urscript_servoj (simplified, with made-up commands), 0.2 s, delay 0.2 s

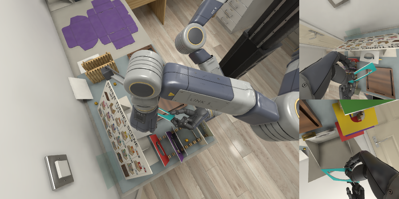R joints -34 73 -112 60 7 -100 -4, 502 137 238, 77 -60 24, 63 60 -49, 0, tips 16 40 123, 24 51 125, 6 52 124, -10 43 56, -22 41 51. L joints 11 101 -82 46 80 -104 68, 599 106 354, -41 -18 -89, -72 -54 44, 18, tips 15 -30 124, 23 -63 126, 6 -63 125, -10 -40 66, -21 -39 60. Torso joints 654. Base. Camera 640 211 813, -14 -30 -94, -89 46 -1
right: servoj([-0.5915, 1.2748, -1.9530, 1.0466, 0.1297, -1.7519, -0.0670])
right: rq_move(255)
right: set_thumb([0.016, 0.040, 0.123])
right: set_index([0.024, 0.051, 0.125])
right: set_middle([0.006, 0.052, 0.124])
right: set_ring([-0.010, 0.043, 0.056])
right: set_little([-0.022, 0.041, 0.051])
left: servoj([0.1863, 1.7554, -1.4391, 0.8115, 1.3971, -1.8091, 1.1797])
left: rq_move(206)
left: set_thumb([0.015, -0.030, 0.124])
left: set_index([0.023, -0.063, 0.126])
left: set_middle([0.006, -0.063, 0.125])
left: set_ring([-0.010, -0.040, 0.066])
left: set_little([-0.021, -0.039, 0.060])
set_torso([0.654])
set_base([0.000, 0.000, 0.0000])

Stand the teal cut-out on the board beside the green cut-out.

right: servoj([-0.6055, 1.2593, -1.9667, 1.0127, 0.1071, -1.7507, -0.0491])
right: set_thumb([0.016, 0.058, 0.116])
right: set_index([0.020, 0.038, 0.118])
right: set_middle([0.005, 0.042, 0.118])
right: set_ring([-0.011, 0.042, 0.056])
right: set_little([-0.021, 0.041, 0.051])
left: servoj([0.1978, 1.7413, -1.4371, 0.8404, 1.3910, -1.8016, 1.1972])
left: rq_move(207)
set_base([0.000, 0.000, -0.0001])
